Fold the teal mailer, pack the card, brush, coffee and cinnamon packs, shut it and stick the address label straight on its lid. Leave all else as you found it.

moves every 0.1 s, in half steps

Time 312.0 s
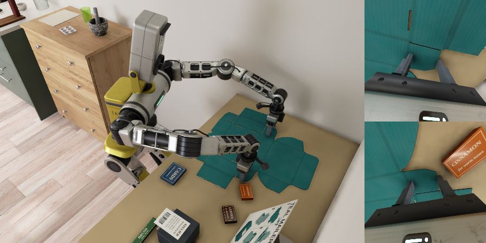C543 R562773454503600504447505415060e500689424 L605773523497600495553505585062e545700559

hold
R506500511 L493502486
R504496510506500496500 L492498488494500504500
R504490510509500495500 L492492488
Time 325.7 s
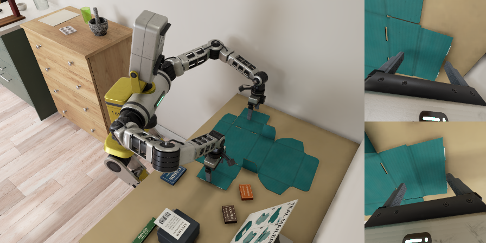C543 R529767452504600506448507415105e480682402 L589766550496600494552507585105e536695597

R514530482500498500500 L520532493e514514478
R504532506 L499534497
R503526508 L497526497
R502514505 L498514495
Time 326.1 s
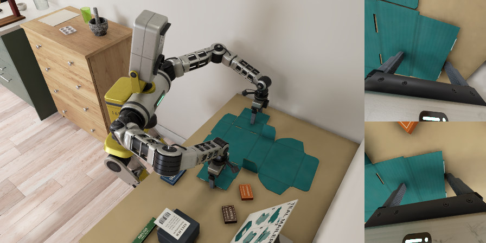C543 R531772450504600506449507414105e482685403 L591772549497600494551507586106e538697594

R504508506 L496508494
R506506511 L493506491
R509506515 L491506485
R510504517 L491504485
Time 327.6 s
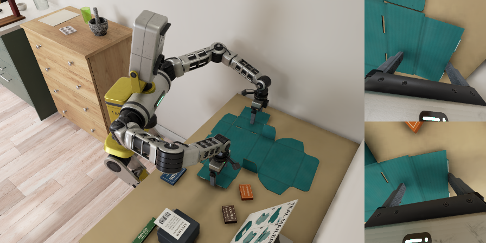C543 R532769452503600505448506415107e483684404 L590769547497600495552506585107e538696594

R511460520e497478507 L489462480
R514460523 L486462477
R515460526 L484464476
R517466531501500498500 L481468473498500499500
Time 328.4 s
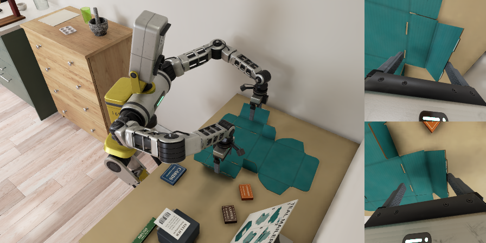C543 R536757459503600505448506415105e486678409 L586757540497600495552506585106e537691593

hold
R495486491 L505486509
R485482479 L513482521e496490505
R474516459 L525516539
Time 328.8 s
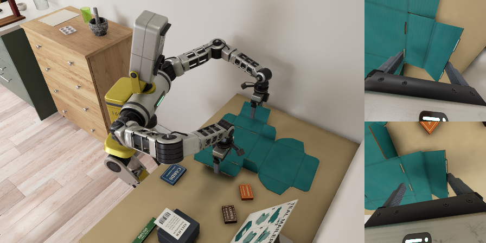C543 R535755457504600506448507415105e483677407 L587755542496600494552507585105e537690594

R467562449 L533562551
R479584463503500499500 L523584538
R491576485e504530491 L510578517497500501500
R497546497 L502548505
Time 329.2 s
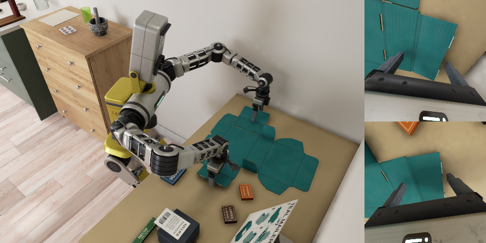C543 R530770449504600507448508415105e480684401 L592769549495600493552508585105e538697594

R500516500501500498500
hold
hold
R503500508502500501500 L494500493497500501500
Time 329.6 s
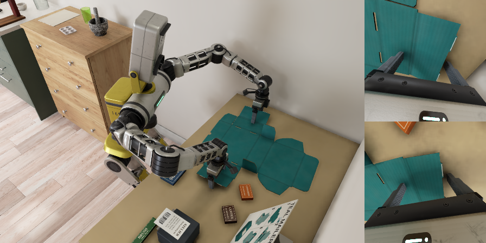C543 R530772449505600507448509415105e480685401 L592772549495600493552509585105e538698594

R505500513503500499500 L486500486
R508500516 L485502483
R510498517497500503500 L488500482503500497500
R511490515485500511500 L490488483515500491500
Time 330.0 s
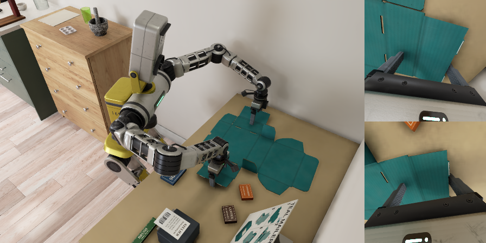C543 R532772453504600508448509415105e483685403 L589772546496600493552508585106e538697594

R511478515474500515500 L490476483526500485500
R514470523469500517500 L487472475531500483500
R518472529469500517500 L482474471531502483500
R522476535477498514500 L478478465524502484500e508464460
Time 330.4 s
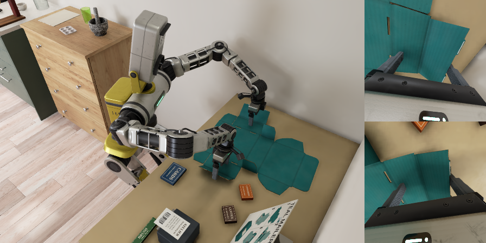C543 R534766456491599486448483416106e494680418 L587766543509599514551483584106e539691589

R526482541485498509500 L476484460515500489500
R527488544495500502500 L475490457505500498500
R526494546506500496500 L474496454496502505500
R528496546518500488500 L470496453482502512500
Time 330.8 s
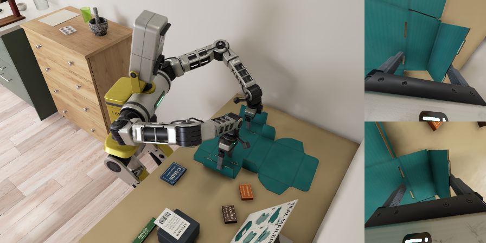C543 R539763465488597480449477417105e500681428 L582762534513597520550476583106e541687582

R528496546529500482500 L469498450470500520500
R528496542535500478500e484502465 L475498457464500524500
R523500538539500475500e479506457 L477500462462500523500
R520510530535500478500 L483510469463500521500
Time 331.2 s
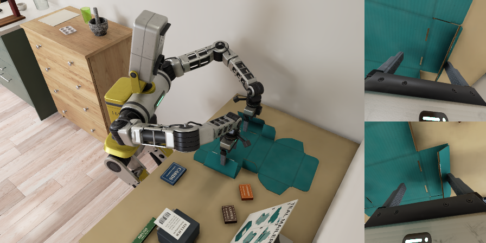C543 R545762474503600503448504415105e497682422 L576762525498600497552504585106e540690586

R516518524531500483500 L487520475471500518500
R512526518517500490500 L490526483482500512500
R506528511506500496500 L492528488
R502520505 L496518494
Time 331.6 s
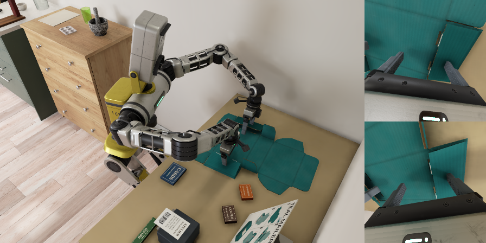C543 R547766478511598517449520417105e496687418 L574766521489598482551521583105e540696588

L498508499
R500504500
hold
hold
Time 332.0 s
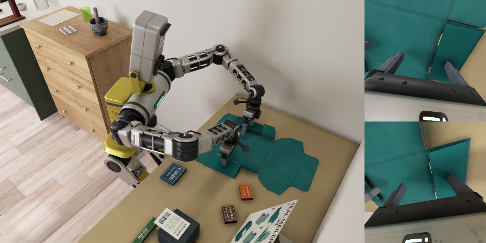C543 R547767478511598517449520417105e496687419 L574767521489598482551521583105e540696588

hold
R485480474505500498500 L514480523497500503500
R471464451508500497500 L528464546494500504500
R467476443506500496500 L533476555492500503500
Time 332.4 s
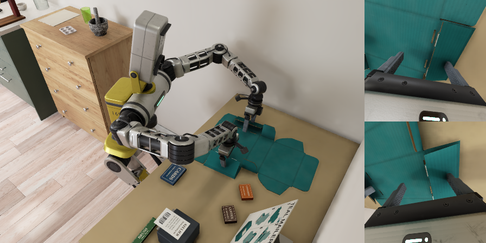C543 R545763473512597520449524417105e491685412 L576763526488597481551523583105e539695591

R471506451503500497500 L530504547494500504500
R480530464503500499500 L522528535
R487538479e492510488 L512538518
R497528497e504504502 L501528503
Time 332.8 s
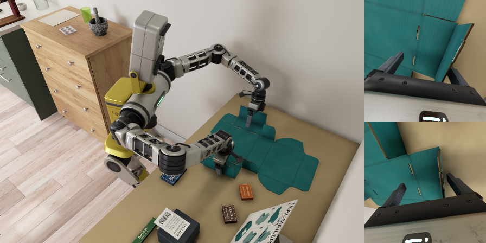C543 R540768465514597522449526418105e486687405 L581767533486597478550526582105e538699594

R506512511 L495512491
R507504514 L493502486
R507498509 L494500489
R504490506 L496490494
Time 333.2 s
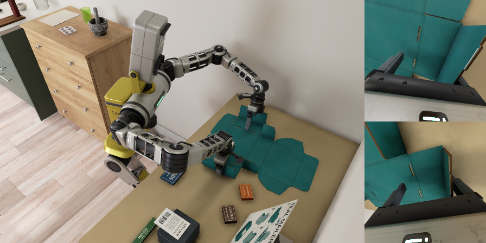C543 R541769467513597522449526418105e488688407 L580769531486597478550526582106e538699593

R503480503 L497480497
R504468506 L496470494
R505462509 L496464490
R507460514 L493460486
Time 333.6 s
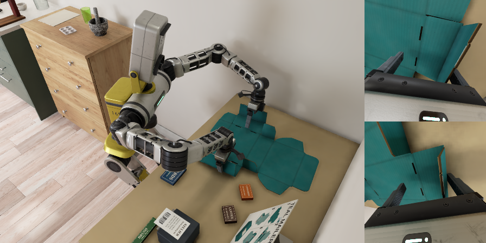C543 R541764468513597522449525418106e487685407 L580764531487597479550525583106e538697594

R510462517 L488460482e499480497
R514464519 L487466479e500478494
R508470512 L493472486500500500500
R486480477495500502500 L514480523505500498500
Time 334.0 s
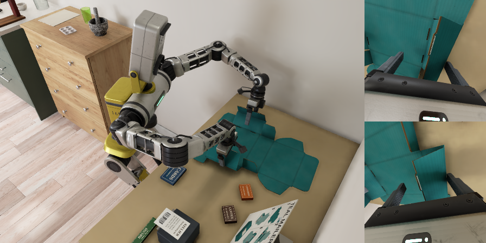C543 R543757471513597522449525418105e488682409 L578757528487597479550525583106e538693593

R462488441489500506500 L536488560509500493500
R448492426486500507500 L540492580512500492500
R438496440486500507500e454478470 L526496582513500490500
R420502490487500505500 L473502575510500491500
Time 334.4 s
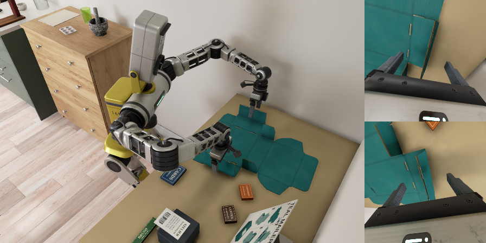C543 R533755458509599513448515416105e479679402 L585755543493599487552515584105e535692598

R402508542490500502492 L418508568506500492492
R397514570492500499500 L392514561501500492500
R406522574492500499464 L392522550501500492463
R444544578493500501500e561488567 L402544516502498494500
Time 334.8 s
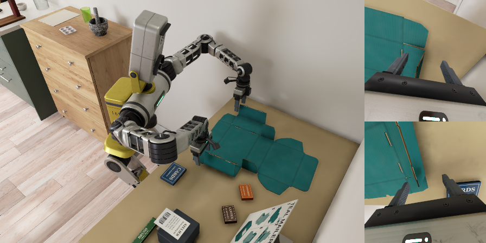C543 R512758469509599506449509415068e480673406 L565758556499599489552509585068e520695617

R480560578495500502500 L419560481503500497500e486514514
R498546551 L454546476e503502497
R500516520 L482516490502500501500
L496500498
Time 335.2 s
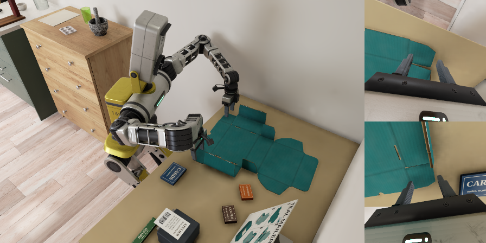C543 R510766480508600503448507415060e491675418 L554766553501600491552507585060e518697619

hold
R500504500 L500504500
R498522499 L498522499
R498538499 L494540498
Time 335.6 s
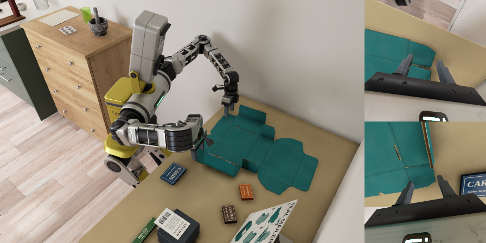C543 R510768480508600503449507415060e492676418 L554768553501600492552507585060e519697619

R502536501 L495536496
R503522503 L497522497
R505508509 L496508494
R507504514 L492504488
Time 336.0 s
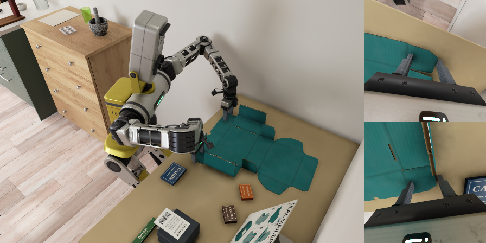C543 R510773481508600502448506415062e494679420 L553773552502600492552506585061e520698618

R508504516 L491504485
R509502515 L491502485
hold
R509500515 L492500488495500502500
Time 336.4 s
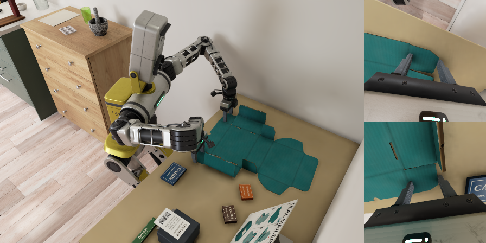C543 R510773482507600501448504414062e495679421 L552773551502600494552504585063e521698617

R508496512 L492496488494500504500
R508490512509498495500 L491490490491502505500
R509474515511498494500 L492474488491502505500
R510458517509500493500 L491460485491502505500
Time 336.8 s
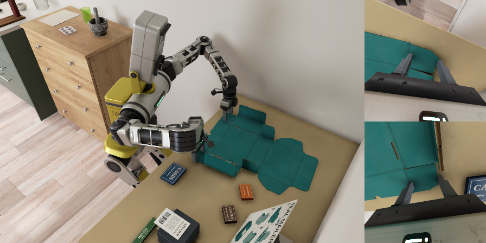C543 R510771482508600503449506414063e494678420 L552770551501600492552507585062e520698618

R513450521 L487452479
R514448523508500497500 L485452479
R507456509510498496500e478478484 L492460492491500505500
R496478490509498493500 L506480511489500506500
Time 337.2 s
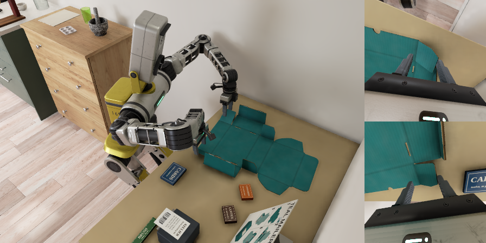C543 R512761484509599507449510415060e491673418 L551761549499599489552510585060e519696619

R485532474507500494500 L517532527
R482580471 L518580529
R493570486499500502500 L507572514502500501500
R504530506 L496530494
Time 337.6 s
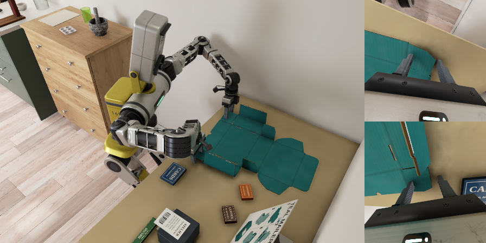C543 R509771480511599509450514415060e491679414 L554771554497599486552513585060e517700620

R509502519503500499500 L488502482497500501500
R512492522509500495500 L488492478490500504500
R513474521515500491500 L487474479484502508500
R513454521519498486500 L487454479480502511500e489488506
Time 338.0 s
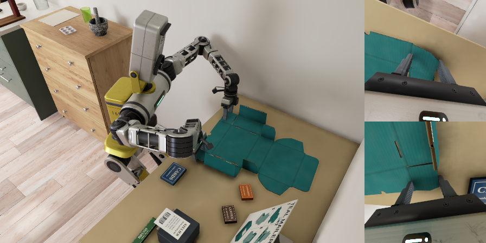C543 R511770483513598513450518416062e491679415 L552769550495598481551519584062e517700620

R517444527521498485500 L482446471479502513500e491488507
R521448533521498487500 L480448466480502511500
R523454538516498492500 L477456462485502511500
R525464543511500494500e508488518 L474466459488500508500
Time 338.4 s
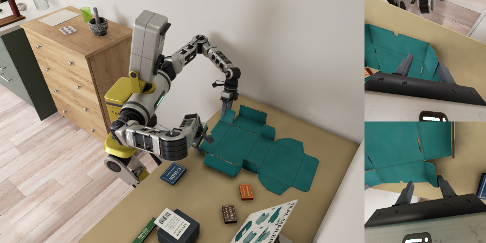C543 R515759489522594527453534418061e487677411 L548759544487594469550534580060e516698621

R530484547e524492536 L472484454
R529504549503500499483e534504542 L471504451497500501484
R529522545503498497500 L474522454497502501500
R525534539506500496472 L476536460494502504474
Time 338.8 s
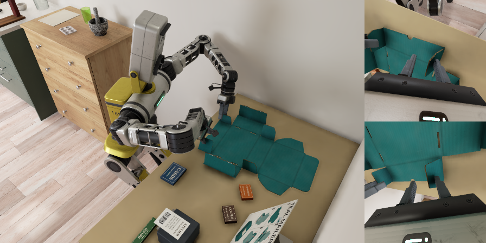C543 R521759499523593530454537419044e493677419 L542759534485593466550537578044e520697618

R521540533508500497500 L479540467493500506500
R515540526506500496500 L485540474494500504497
R510534517 L490534483
R504522506 L496520494
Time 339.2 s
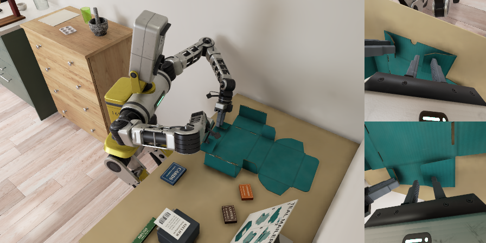C543 R524767505526591533455541421033e499684424 L538767528482591462549542577030e524699614

R494486489491500505497 L507484514509498493500
R483454469480502511500 L521450533524498484500e496470500
R475450457466502518500 L531448545533496473500e496462498
R471468449458502522500 L538470550535494463503e496470498
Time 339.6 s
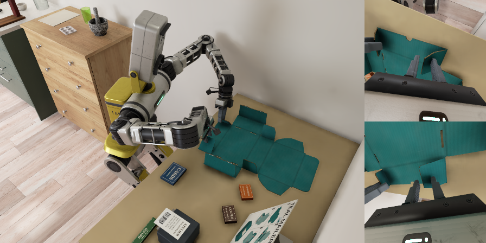C543 R522761500519596520451527417030e497676425 L542760534493597476551524582030e523694615

R477488447453504513500 L540494545522494448500
R485502448456504501500 L538504533501494440495
R492504466473502497500 L523502518493496460500
R496502488490502498500
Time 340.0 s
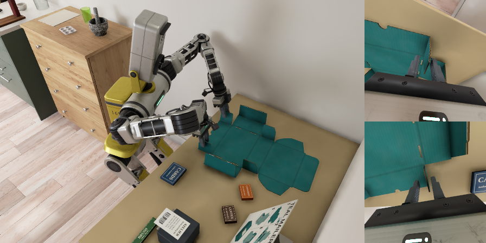C543 R518759490515599492449500414030e497670433 L549759541528594482551501586028e517696620

L503500499501500498500
R500500500500500500470 L501502498501500498472
hold
L500502500
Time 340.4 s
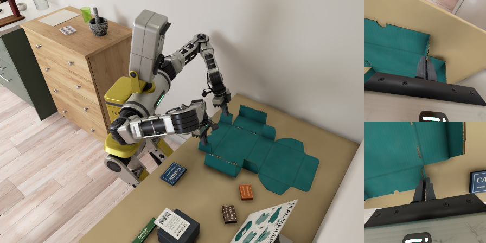C543 R518759490515598491448500414002e497670433 L549759541530594482551500586002e517696620

hold
R502500501501500503500 L502502501503500503500
R506498496507500514500 L507500499509500515500
R512494492515500526500 L513498495517500527500
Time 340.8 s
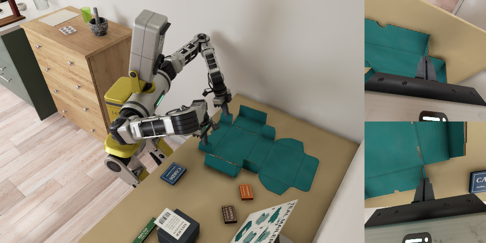C543 R518759490511599493449500414002e497671431 L550759541526595484552500585002e519695618

R518494488521502533500 L517496490521500533500
R518496488520502534500 L517498490522500535500e550466436
R518498488520500534500e501544472 L517500490520500534500e547474435
R518500488520500534500 L517504490520500534500
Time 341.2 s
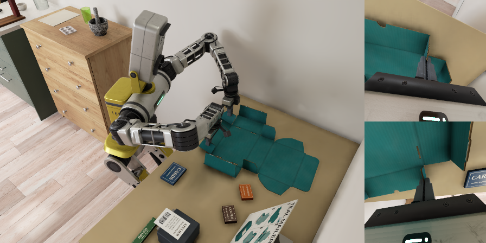C543 R522757487487599508449500414002e497680423 L553757538502600499552500586002e529688606

R518504488519500532500 L517506490521500533500
R518508488519502532500 L517510490521500533500
R520512489518502534500 L517514490521500533500
R520516489518500534500 L517518490521500533500
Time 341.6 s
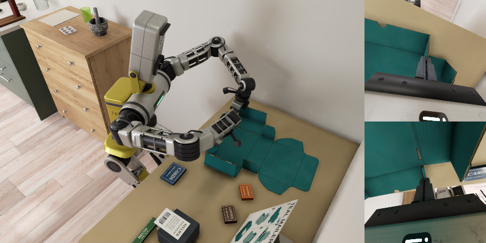C543 R526756485463590523448500414002e499690421 L557756536477596514551500586002e538688591

R521522487514500528500 L520524489517500527500
R523528486511500520500 L522528488511500520500
R527536483 L528536486505500509500
R532544481498502499500 L531544483
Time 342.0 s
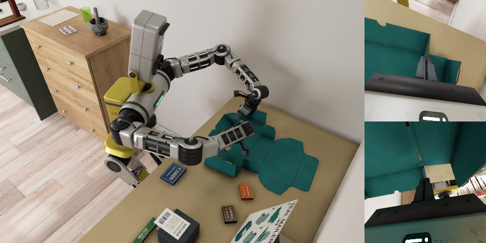C543 R530757483448579532449501414002e502699424 L561757533461589524552500586002e543691577

R533550479 L531552483498500495500
R527552483 L525552487
R522554488 L520554489
R517552490495498496500 L516552492
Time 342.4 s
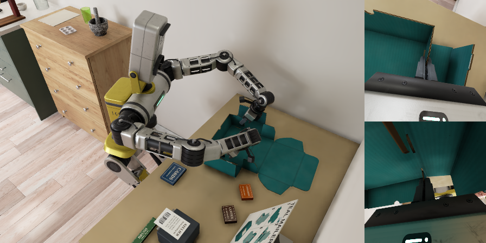C543 R536764478449579532448501415003e503704427 L568764530462589523552500586003e545695570

R509540495 L508540497
hold
L499516502
L499512502
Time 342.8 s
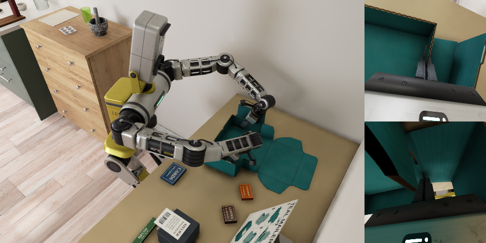C543 R538767478449580532448500415002e504706429 L569768529462589523552500586002e545698569

hold
L500508500
L502504501500500500526
hold
hold
